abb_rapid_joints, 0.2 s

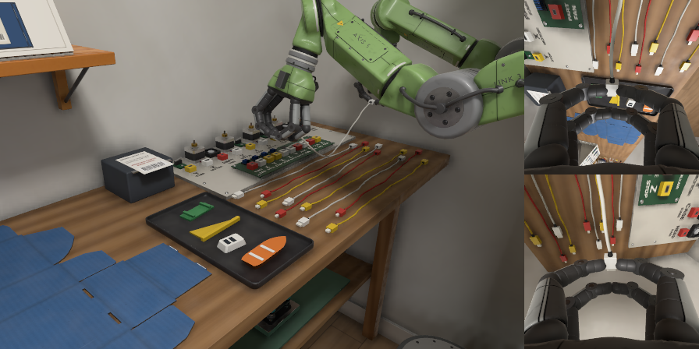R joints -7 -41 96 59 28 -132 51, 462 -230 150, 17 -31 -94, 98 0 18, 11, tips 18 -14 130, 18 13 130, -18 6 129, -18 -6 130. L joints -7 -34 84 68 35 -141 55, 462 230 150, 16 31 -94, -99 0 -17, 10, tips 18 13 130, 18 -13 130, -18 -6 130, -18 6 130. Torso joints 689. Base. Camera -28 831 416, 60 -69 -41, -75 -66 1
T_ROB_R: MoveAbsJ [-7.5,-41.4,95.5,59.0,28.5,-131.9,50.8], vmax, fine, tool0;
T_ROB_R: g_MoveTo 10.9;
T_ROB_R: Set_thumb [18.4,-13.9,130.2];
T_ROB_R: Set_index [18.4,13.0,130.3];
T_ROB_R: Set_middle [-18.4,6.1,129.5];
T_ROB_R: Set_ring [-18.4,-6.1,129.5];
T_ROB_L: MoveAbsJ [-7.4,-34.3,83.9,68.5,34.6,-141.0,55.3], vmax, fine, tool0;
T_ROB_L: g_MoveTo 9.7;
T_ROB_L: Set_thumb [18.4,12.7,130.1];
T_ROB_L: Set_index [18.4,-13.0,130.2];
T_ROB_L: Set_middle [-18.4,-5.8,129.9];
T_ROB_L: Set_ring [-18.4,5.8,129.9];
Set_torso [688.8];
Set_base [0.0,0.0,0.0];

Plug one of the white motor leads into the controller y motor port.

T_ROB_R: MoveAbsJ [-7.4,-41.2,96.0,59.0,29.2,-133.1,51.3], vmax, fine, tool0;
T_ROB_R: g_MoveTo 0.0;
T_ROB_R: Set_thumb [18.4,-10.6,129.2];
T_ROB_R: Set_index [18.4,8.6,128.2];
T_ROB_R: Set_middle [-18.4,2.3,127.1];
T_ROB_R: Set_ring [-18.4,-2.4,127.2];
T_ROB_L: MoveAbsJ [-7.4,-34.3,84.9,68.1,35.3,-142.0,55.9], vmax, fine, tool0;
T_ROB_L: g_MoveTo 0.0;
T_ROB_L: Set_thumb [18.4,5.7,126.1];
T_ROB_L: Set_index [18.4,-2.0,124.8];
T_ROB_L: Set_middle [-18.4,4.1,124.2];
T_ROB_L: Set_ring [-18.4,-4.1,124.1];
Set_torso [663.5];
